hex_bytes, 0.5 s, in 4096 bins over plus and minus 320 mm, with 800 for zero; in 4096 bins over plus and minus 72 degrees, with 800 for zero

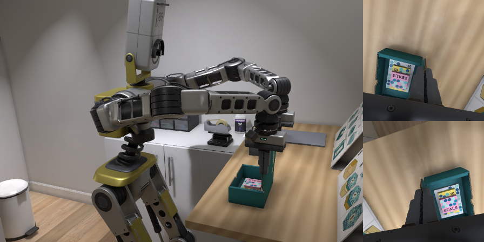R 229 444 910, -2 100 1, -89 -2 46, 2. L 321 443 1115, -2 100 1, 93 2 -38, 2. Base. Camera 1450, -1 29 96, 100 4 0

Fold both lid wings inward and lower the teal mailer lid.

7DA8908068437E2C2AFF57D67708067BE7E53B9FFF800800800
